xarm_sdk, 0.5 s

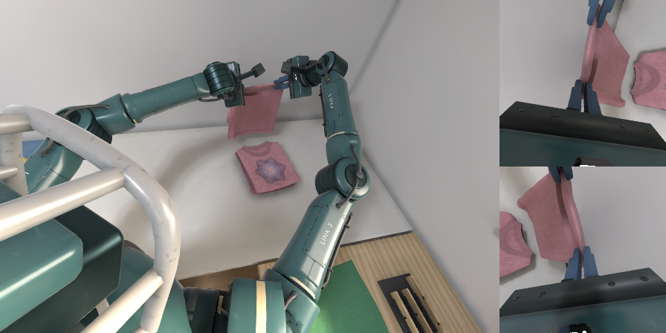R 722 -252 1030, 55 52 -65, 62 26 74, 7. L 669 -134 1029, 78 -20 -59, -62 -27 -74, 6. Base. Camera 38 -171 1444, 62 -3 -78, 8 -99 10
right.set_servo_cartesian([721.6, -252.2, 1030.1, 131.2, -10.2, 124.5])
right.set_gripper_position(50)
left.set_servo_cartesian([669.3, -133.9, 1028.6, -128.7, -19.7, -89.2])
left.set_gripper_position(49)
base.move(0.0, 0.0, 0.0)

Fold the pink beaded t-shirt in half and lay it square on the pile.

right.set_servo_cartesian([725.2, -256.4, 1029.0, 130.8, -10.1, 125.4])
right.set_gripper_position(32)
left.set_servo_cartesian([671.0, -138.4, 1028.4, -128.2, -19.7, -88.7])
left.set_gripper_position(38)
base.move(0.0, -0.1, 0.0)
